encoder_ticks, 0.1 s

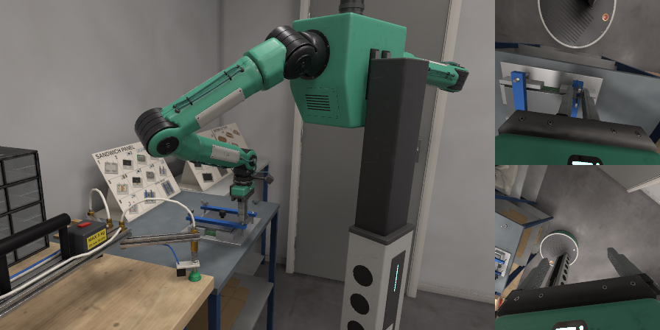R joints 110 111 -97 137 -86 104 -133, 285 -488 462, -1 0 -100, -35 -94 0, 110. L joints 33 55 -92 125 -146 73 -71, 273 223 87, -1 0 -100, -49 87 1, 17. Torso joints 919. Base. Camera -576 971 550, 72 -65 -24, -66 -75 2
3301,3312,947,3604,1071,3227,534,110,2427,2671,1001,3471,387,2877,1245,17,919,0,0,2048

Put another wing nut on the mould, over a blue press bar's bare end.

3301,3312,947,3604,1071,3227,534,110,2425,2671,1002,3472,384,2876,1248,0,919,0,0,2048
